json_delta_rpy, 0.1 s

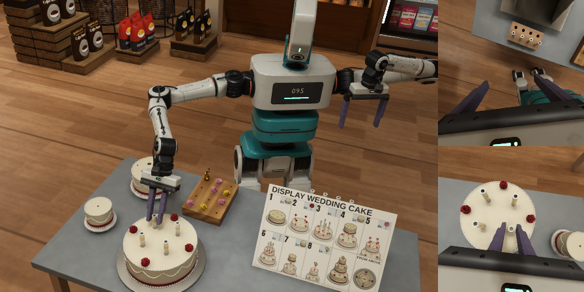R 523 -570 947, 38 -20 -90, -46 -89 0, 29. L 300 208 1167, 0 0 -100, 0 -100 0, 128. Base. Camera 1524 -502 1979, -80 12 -59, 11 99 4

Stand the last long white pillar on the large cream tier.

{"right": {"position": {"x": 0.1, "y": 0.1, "z": 0.7}, "grip": 0.27}}
